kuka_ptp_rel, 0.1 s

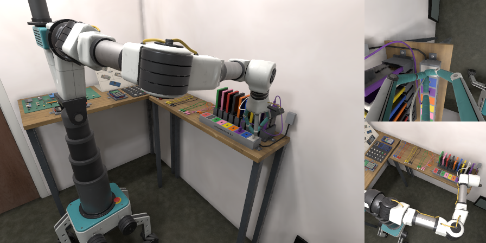R joints 52 88 -61 101 89 -58 -137, 533 -571 920, 36 12 -93, -82 52 -25, 0, tips 0 -2 198, 7 0 200, -4 5 200. Torso joints 382. Base. Camera -181 -922 1358, 58 66 -47, 75 -66 0

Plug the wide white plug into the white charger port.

PTP_REL {A1 -0.01, A2 0.01, A3 0.00, A4 -0.04, A5 0.05, A6 0.01, A7 -0.06}
GRIP(34.6)
